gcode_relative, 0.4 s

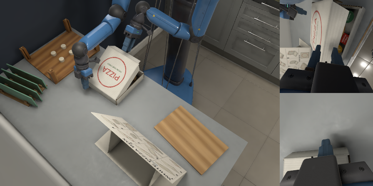R 662 -101 73, 24 16 -96, 2 -99 -16, 0. L 386 -43 180, 64 2 -77, -77 -1 -64, 30. Base. Camera 1037 615 1109, -42 -37 -83, -64 76 -1

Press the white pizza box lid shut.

T1 G91 G1 X-1.6 Y52.6 Z-26.4 A3.4 B4.6 C1.1 S0.0
